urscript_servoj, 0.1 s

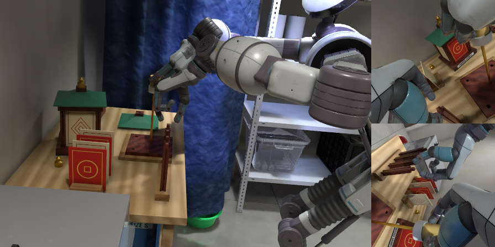R joints 113 12 -77 108 49 -65 -11, 682 275 1081, 71 2 -71, -8 100 -4, 27, tips 22 33 153, 30 79 155, 6 82 154. L joints 6 93 26 133 60 -74 67, 581 423 1008, -1 0 -100, -95 -31 1, 17, tips 21 -32 153, 23 -84 155, 8 -54 93. Torso joints 405. Base. Camera 232 1475 1410, 25 -90 -35, -95 -30 10
servoj([1.9792, 0.2070, -1.3484, 1.8833, 0.8473, -1.1316, -0.1984]) # right
rq_move(196) # right
set_thumb([0.022, 0.033, 0.153]) # right
set_index([0.030, 0.079, 0.155]) # right
set_middle([0.006, 0.082, 0.154]) # right
servoj([0.1094, 1.6218, 0.4480, 2.3201, 1.0483, -1.2883, 1.1770]) # left
rq_move(220) # left
set_thumb([0.021, -0.032, 0.153]) # left
set_index([0.023, -0.084, 0.155]) # left
set_middle([0.008, -0.054, 0.093]) # left
set_torso([0.405])
set_base([0.000, 0.000, 0.0000])

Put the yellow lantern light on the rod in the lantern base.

servoj([1.9761, 0.2076, -1.3501, 1.8862, 0.8428, -1.1316, -0.1962]) # right
rq_move(228) # right
set_thumb([0.022, 0.049, 0.149]) # right
set_index([0.030, 0.070, 0.152]) # right
set_middle([0.006, 0.075, 0.152]) # right
set_index([0.023, -0.084, 0.154]) # left
set_base([0.000, 0.000, 0.0001])
